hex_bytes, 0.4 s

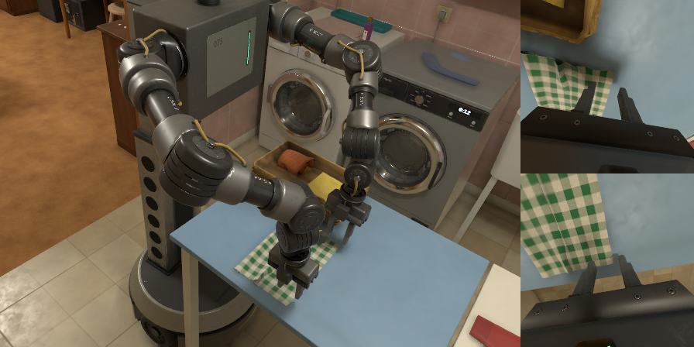R 146 853 636, 6 100 7, 79 -1 -61, 40. L 289 852 819, -10 99 -14, 79 0 -62, 40. Base. Camera 903, 5 62 78, 100 -9 0

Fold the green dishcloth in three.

7FB80D802800800800A1E800800800800800800A27800800800
